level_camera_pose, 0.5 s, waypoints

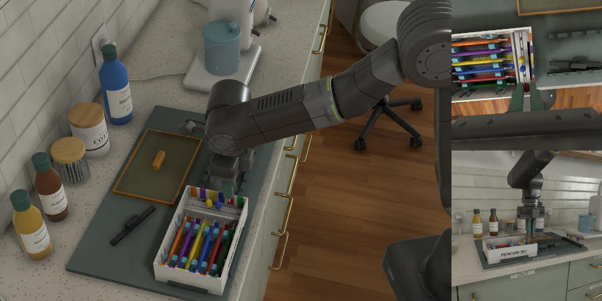R 9 905 804, 1 100 1, 26 -1 96, 10. Base. Camera 1007, 0 70 71, 100 0 0
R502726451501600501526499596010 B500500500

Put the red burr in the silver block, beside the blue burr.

R502734450500600500526500596000
